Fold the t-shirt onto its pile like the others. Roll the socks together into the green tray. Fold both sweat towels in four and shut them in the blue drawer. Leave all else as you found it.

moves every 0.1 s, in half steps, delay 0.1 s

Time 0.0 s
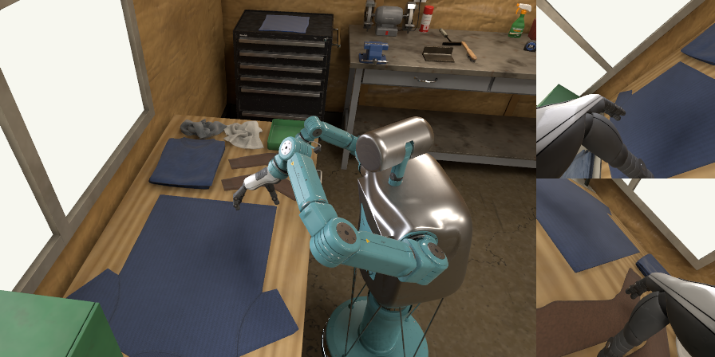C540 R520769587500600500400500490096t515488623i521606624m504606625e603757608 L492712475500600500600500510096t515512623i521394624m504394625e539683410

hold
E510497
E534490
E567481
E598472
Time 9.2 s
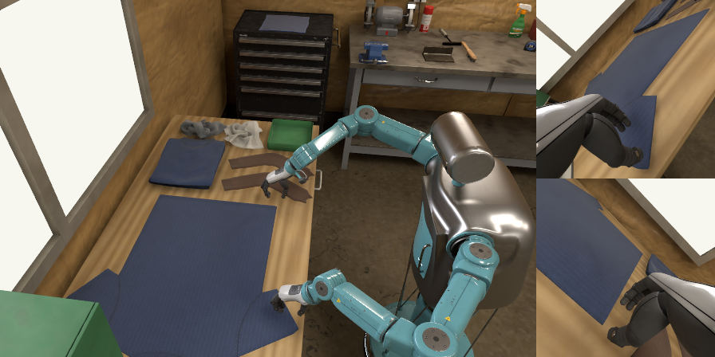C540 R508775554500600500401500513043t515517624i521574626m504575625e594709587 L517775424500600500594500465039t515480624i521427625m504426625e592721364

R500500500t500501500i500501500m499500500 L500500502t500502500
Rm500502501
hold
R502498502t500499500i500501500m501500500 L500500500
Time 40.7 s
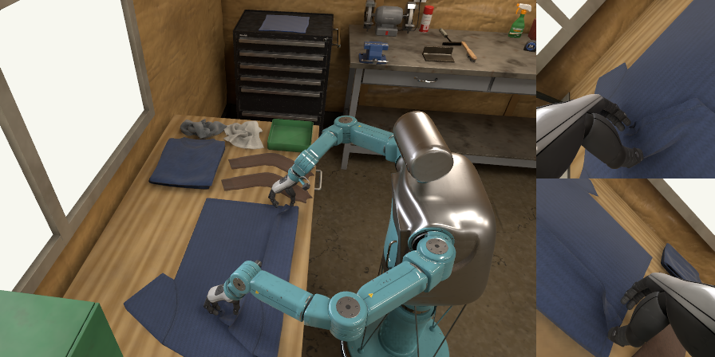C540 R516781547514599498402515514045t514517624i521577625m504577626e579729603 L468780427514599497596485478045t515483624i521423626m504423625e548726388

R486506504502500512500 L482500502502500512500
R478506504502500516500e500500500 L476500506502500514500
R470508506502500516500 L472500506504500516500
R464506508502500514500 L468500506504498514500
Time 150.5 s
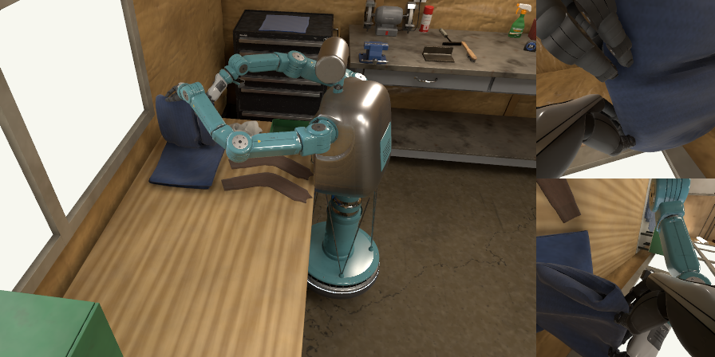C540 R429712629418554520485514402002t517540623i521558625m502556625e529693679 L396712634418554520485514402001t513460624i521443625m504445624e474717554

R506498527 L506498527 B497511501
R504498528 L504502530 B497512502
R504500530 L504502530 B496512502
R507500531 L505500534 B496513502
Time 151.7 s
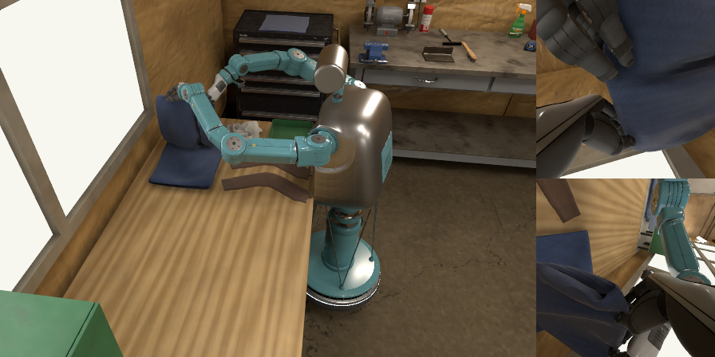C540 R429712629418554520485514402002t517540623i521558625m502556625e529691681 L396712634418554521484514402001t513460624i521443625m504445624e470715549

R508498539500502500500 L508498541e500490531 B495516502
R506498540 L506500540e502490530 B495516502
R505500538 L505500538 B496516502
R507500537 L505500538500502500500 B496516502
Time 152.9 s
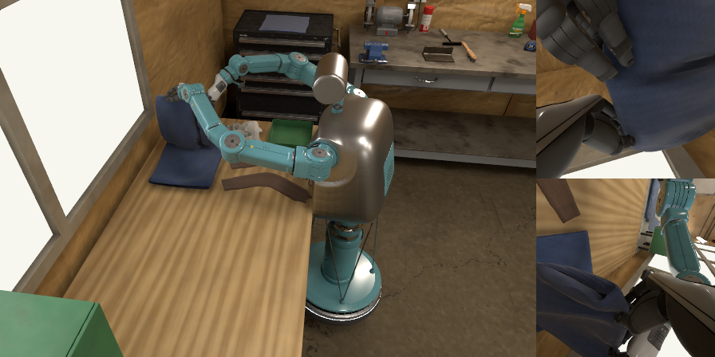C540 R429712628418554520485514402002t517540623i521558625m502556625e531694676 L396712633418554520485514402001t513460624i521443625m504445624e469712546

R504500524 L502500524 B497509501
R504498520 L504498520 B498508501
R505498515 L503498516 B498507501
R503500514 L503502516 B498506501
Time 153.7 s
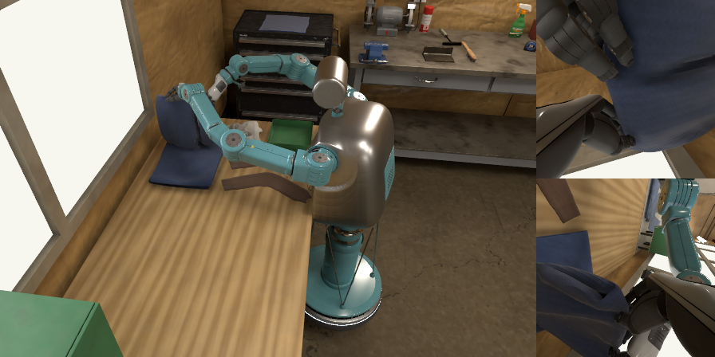C540 R429712628418554521484514402002t517540623i521558625m502556625e532694674 L396711634418554520485514402001t513460624i521443625m504445624e470710546

hold
L500500500
hold
hold
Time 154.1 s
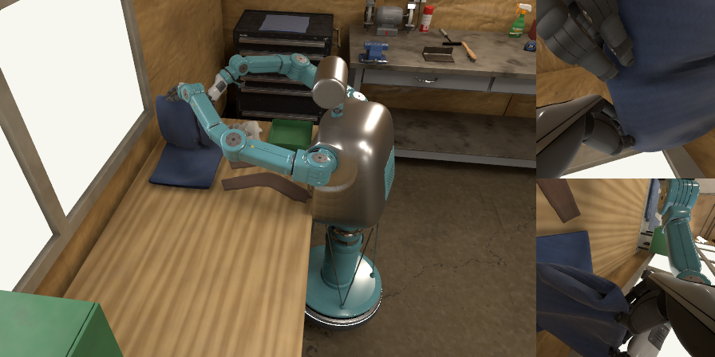C540 R429712629418554521485514402002t517540623i521558625m502556625e532694674 L396712634418554520485514402001t513460624i521443625m504445624e470710547

hold
hold
R500500500
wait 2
R501502496 L499502496
R500506488 L498506490
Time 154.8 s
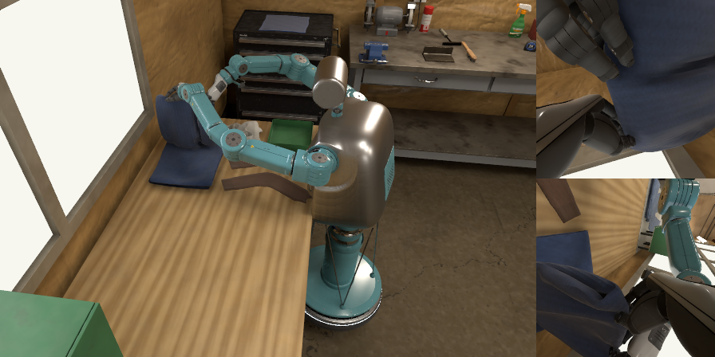C540 R429712629418554521484514402002t517540623i521558625m502556625e532694674 L396712634418554520485514402001t513460624i521443625m504445624e470710547

R498512478502500500500 L498512478
R496518468504500499500 L496518468502500500500
R495522460 L495524458
R494526454504500499500 L494526454502500500500
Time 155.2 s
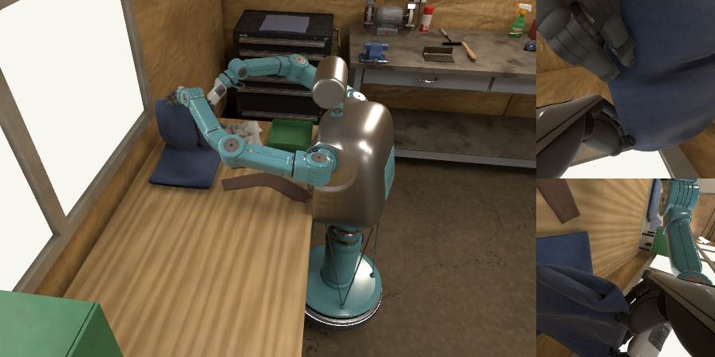C540 R428715624418554521485515402002t517540623i521558625m502556625e531694672 L396715629418554521485514402001t513460624i521443625m504445624e469713542

R494528454504500499500 L494528454
R494530454504500499500 L494530456502500500500
R494530456e489498474 L495530458
R496532458504500499500 L495532458502500500500
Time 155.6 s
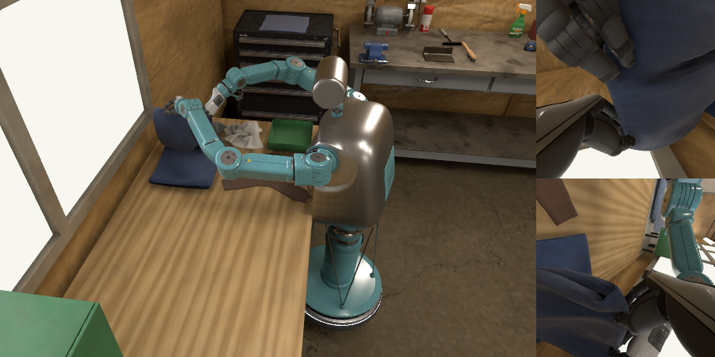C540 R427721614419554523485518403002t517540623i521558625m502556625e527695666 L394721619418554521485515402001t513460624i521443625m504445624e467718531

R497530460 L495532460
R495532462504500499500 L495534462502500500500
R496534466 L494536465
R498534466502500500500 L494536465502500500500
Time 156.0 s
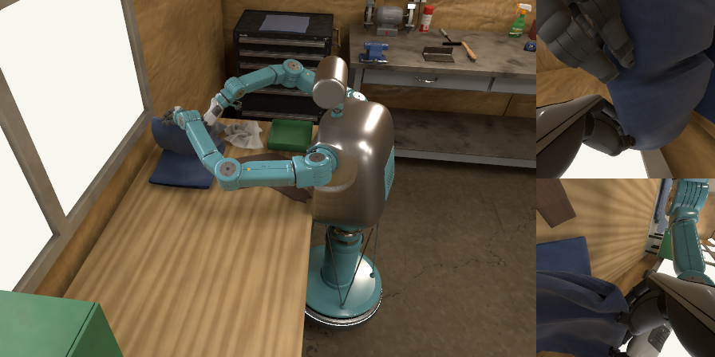C540 R426728606419554524485520403002t517540623i521558625m502556625e524695661 L393728611418553522485517403001t513460624i521443625m504445624e467724522

R498536466502500502500 L496534466
R496538466504500499500 L496538468502502500500
R496540466504500499500e486528476 L496540468
R497542470e485540482 L496542468502500500500
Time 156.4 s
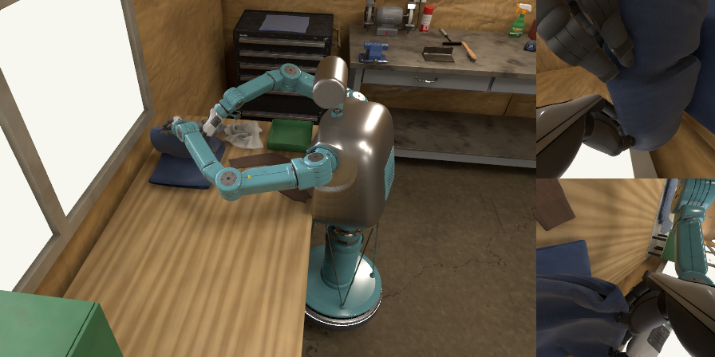C540 R425735599419553525485522404002t517540623i521558625m502556625e522698655 L393735604419553523484518403001t513460624i521443625m504445624e468729515

R499542470502500500500e487542484 L497542470502500500500
R499542470e486538478 L497542472
R497542472504500499500e488542478 L497542472502500500500
R497544474e490546479 L497544474
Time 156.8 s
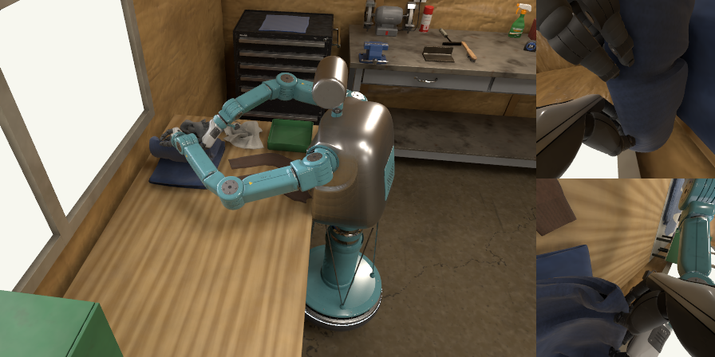C540 R425744593419553526485524404002t517540623i521558625m502555625e519706651 L392744598419553524484519403001t513460624i521443625m504445624e470733509

R498542476t503536480e493544481 L497542474502500500500
R500540476502500500500e494536481 L498540478
R498538480 L498540480
R499536482 L497538484
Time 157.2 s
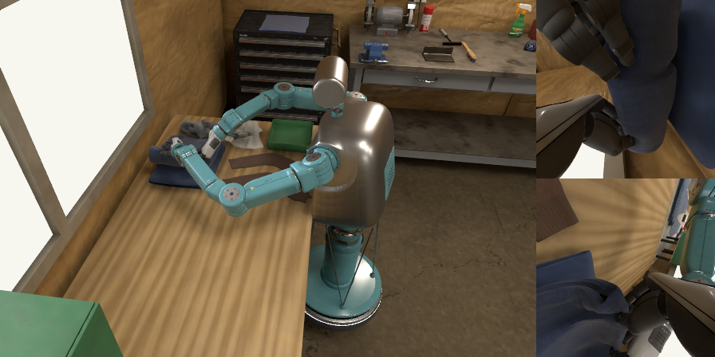C540 R424753587420553527485526405002t517539624i521558625m502555625e517715647 L391753593419553524484521403001t513460624i521443625m504445624e472737505

R499534486e498534488 L498532486
R499534486e498536488 L499532486e504504491
R500532488 L499532486
R500530488 L498530486
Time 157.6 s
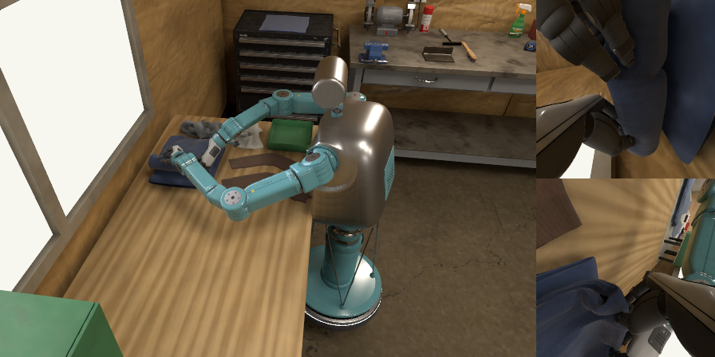C540 R424760584420553527485526405002t517539624i521558625m502555625e516721643 L391760590419553524484520403001t513460624i521443625m504445624e473740502

R500530488 L500532488
R498528488 L498528488
R498526490 L498528490
R500526490 L501528492
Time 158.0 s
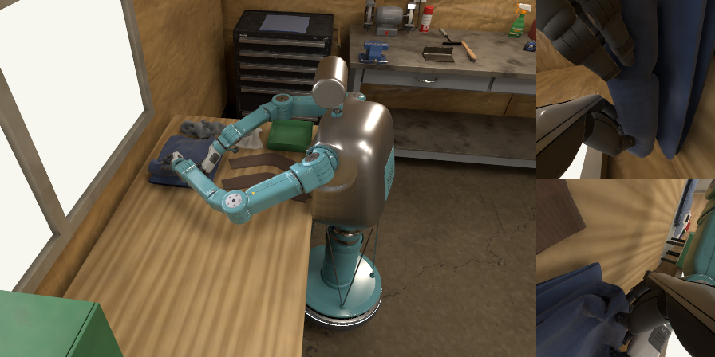C540 R424766582420553527485526405002t517539624i521558625m502555625e516725640 L391766587419553524484520403001t513460624i521443625m504445624e474742501

R501526492 L501526494
R501526494 L499524492
R501522496e503524493 L499520496
R500518498e503524495 L500520498
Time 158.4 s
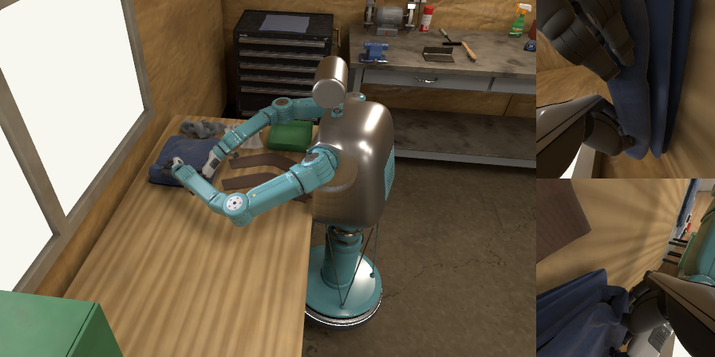C540 R424772580420553527485526405002t517539624i521558625m502555625e516728638 L391772586419553524484520403001t513460624i521443625m504445624e475745501

R500514498 L500514500
L500510500
R500504500 Lt504482493i499514495m501505498
Lt505478490i499516493m501506497
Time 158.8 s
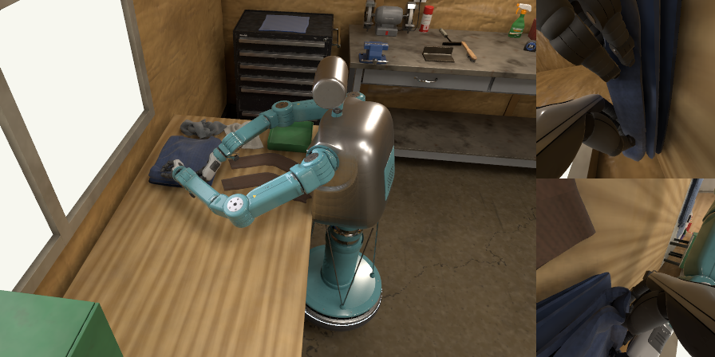C540 R424774580420553527485526405002t517539624i521558625m502555625e517732637 L391774585419553524484521403001t513460624i521443625m504445625e476746501

L498502500t505474488i499519492m500507496
Lt506471485i498521490m500509495
Lt506468483i496523489m500510495
Lt506465480i494524488m501511494
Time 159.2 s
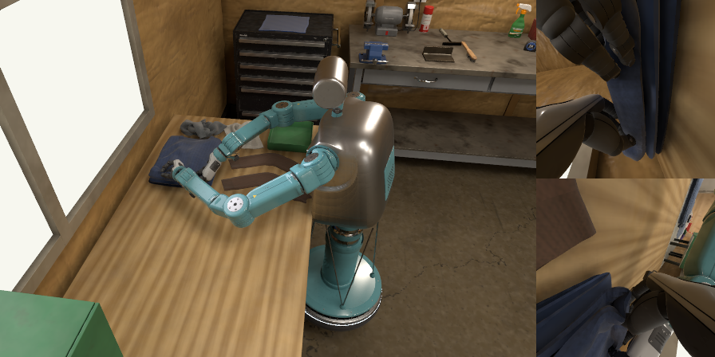C540 R424774580420553527485526405002t517539624i521558625m502555625e517732637 L391774585419553524484521403000t514460623i524444625m504445624e476746501

Li497525487 E498502
Lt508465480i498526487 E487513
Lm501511494 E476524
E474526
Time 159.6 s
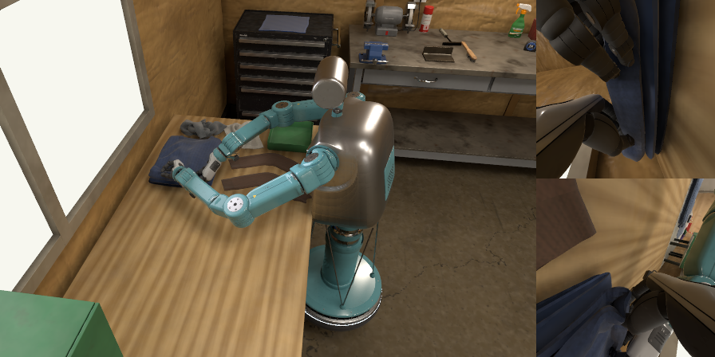C540 R424774580420553527485526405002t517539624i521558625m502555625e517732637 L391774585419553524484520403000t512459623i521443625m504446624e476746501

hold
hold
hold
hold
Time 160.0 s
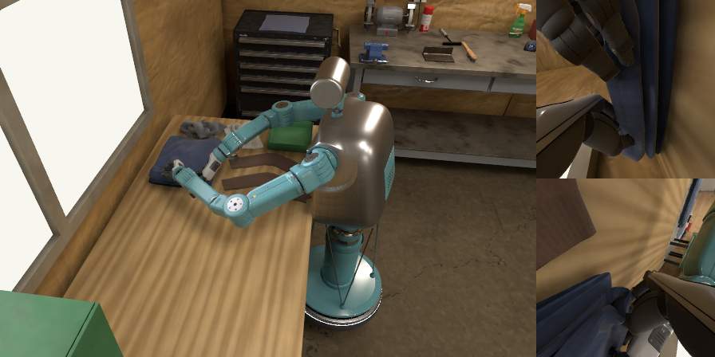C540 R424774580420553527485526405002t517539624i521558625m502555625e517732637 L391774585419553524484520403000t512459623i521443625m505446624e476746501

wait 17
Rt503532483i499476489m502489495 Lt507469484i498523489m500510495
Rt500518493i499485495m502494498 Lt505482493i499514495m500505498
R499500498t498500499i501498499m502502500 L499500498t503501500i499501499m500497500
Rt498497501i501500500 Lt502504501i499499500m500498501
R499498498t498493500i501505499m501507500 L498500499t503509501i499495500m500493501
R499498498t498496500i500503500m500504500 L498498499t503507501i500497500m500496501
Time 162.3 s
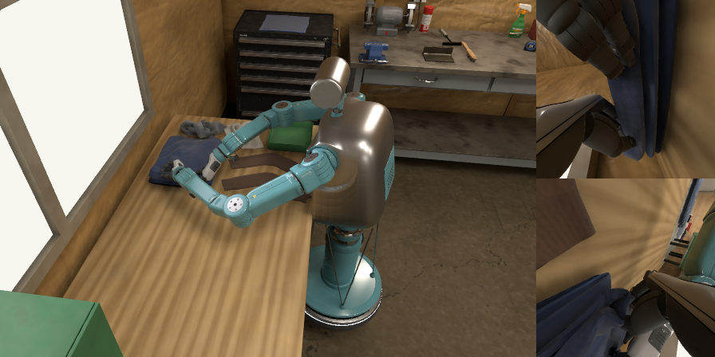C540 R424774580420553527485526405008t516536624i521558626m504558625e517732637 L391774585419553524484520403006t513463624i521442626m504444625e476746501

R499498498t499493500i500506500m500506501 Lt503508500i500494499m500494500
R499498498t500498500i500502500m500501500 L499498498t501504500i500497500m500498500
R499498498t500495500i500505500m500505500 Lt500504500i500495500m500494500
R499498498t501499500i500501500m500501500 L499498498t499500500i500499500m500497500
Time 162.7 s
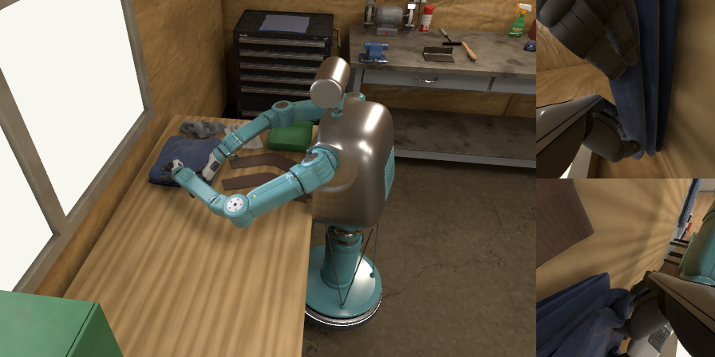C540 R424774580420553527485526405018t515530624i521564625m504563625e517731637 L391774585419553524484520403019t516471624i521436625m504438625e476746501

R501498498t501495500i500505500m500506500 Lt499505500i500495500m500493500
R501498498t500498500i500502500m500502500 L501498498t499501500i500498500m500498500
R499498498t500494500i500505500m500505500 Lt500505500i500495500m500495500
Ri500504500m500504500 L499498498t500504500i500496500m500496500
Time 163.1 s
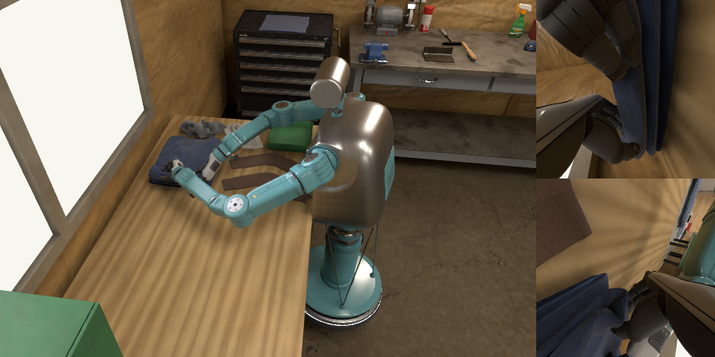C540 R424773579420553527485526405026t515526624i521568625m504568625e517731637 L391773584419553524484520403026t515474624i521433625m504432625e476746500

hold
hold
R500500500
hold
Rt500499500i500501500m500501500 Lt500501500i500499500m500499500
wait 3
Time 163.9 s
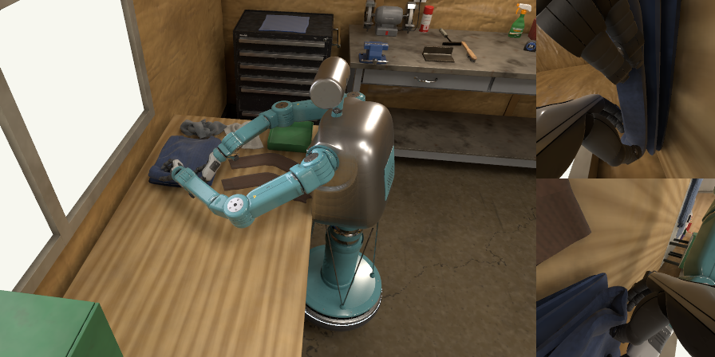C540 R424773579420553527485526405036t515522624i521572625m504572625e517731636 L391773584419553524484520403036t515478624i521428625m504428625e476746500

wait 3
R499496496496498501500 L499496498498500499500
R500490492492498502500 L499492496494500500500
R500484487486498502500 L500484494486500502500
R500478485480498504500 L504478491482500503500
R502472485474498505500 L504470484478498504500
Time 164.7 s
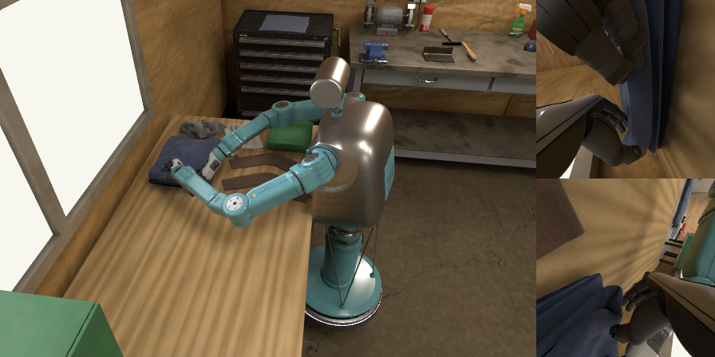C540 R424771577419553523486521403036t515522624i521572625m504572625e517731637 L391771583419554522484516402036t515478624i521428625m504428625e475743500

R506468486474500503500 L505468482480498502500
R509468489478504502500 L508468477485500500500
R512468492480506502500e502502520 L509472474492500500500
R519470501484510501500e501492527 L512472469495500497500
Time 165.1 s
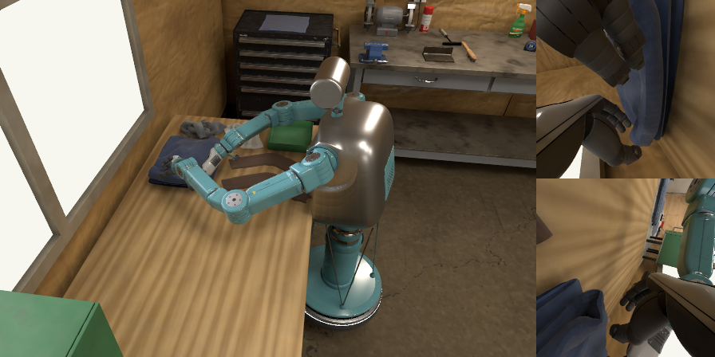C540 R425765574417555514485503401036t515522624i521572625m504572625e517733641 L392765579418555514485502401036t515478624i521428625m504428625e474738497

R528468504486512496500e501484531 L516472468498500492500
R538468510487516491500e502480535 L523472464499500488500
R546468514488516487500e502474537 L526476461498500486500
R556468519489518484500e505464538 L529474458497500482500
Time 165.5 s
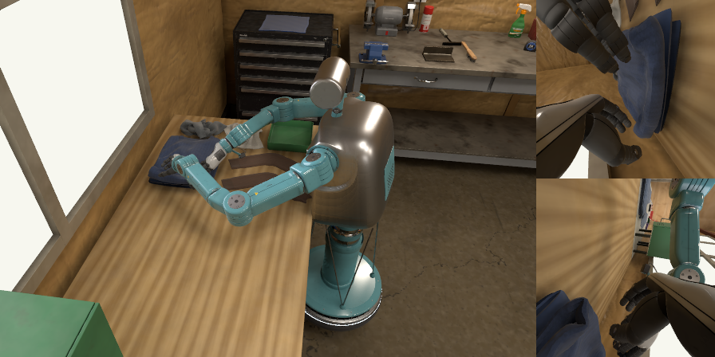C540 R430759575420558515476493403036t515522624i521572625m504572625e518731647 L395760572420559512485500401036t515478624i521428625m504428625e476734491

R566470525492520479500e504462536 L535474455496500478500
R571470529495524474500e506448536 L538474451497502476500
R575472535496526472500e507444531 L540480451497500474500
R575472535498524471500 L540482453497500474500
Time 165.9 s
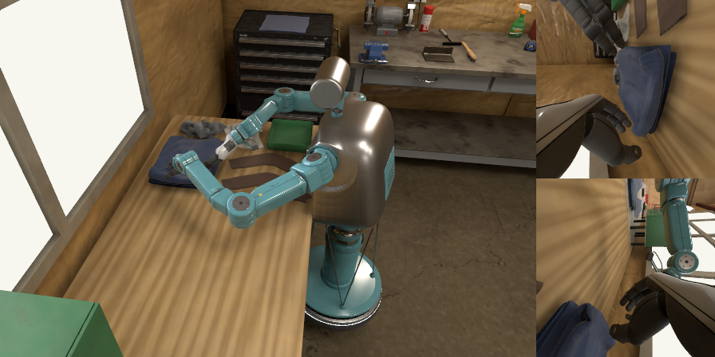C540 R444753580432570522461491408036t515522624i521572625m504572625e519723656 L403755563430570511485500401036t515478624i521428625m504428625e480729484

R570478532499522473500 L538482458496500478500
R551486525500518479500 L527488469497500482500
R530492518502512487500 L515496481499500488500
R515496508 L505498490
